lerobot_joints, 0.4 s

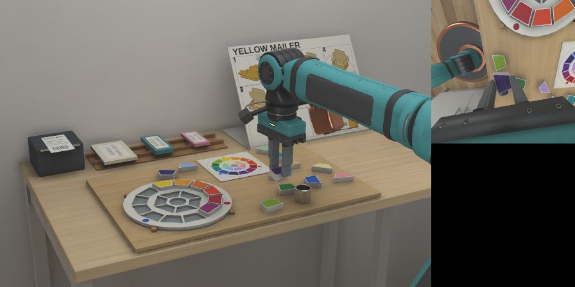R joints -29 -29 117 -1 92 91, 320 140 104, 1 -1 -100, 88 48 0, 31. Camera -981 401 667, 93 -8 -36, -9 -100 0
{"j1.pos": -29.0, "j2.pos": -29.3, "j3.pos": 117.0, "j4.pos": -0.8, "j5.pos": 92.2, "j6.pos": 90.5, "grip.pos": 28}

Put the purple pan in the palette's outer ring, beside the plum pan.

{"j1.pos": -48.7, "j2.pos": -25.0, "j3.pos": 115.0, "j4.pos": -0.3, "j5.pos": 89.9, "j6.pos": 115.2, "grip.pos": 0}
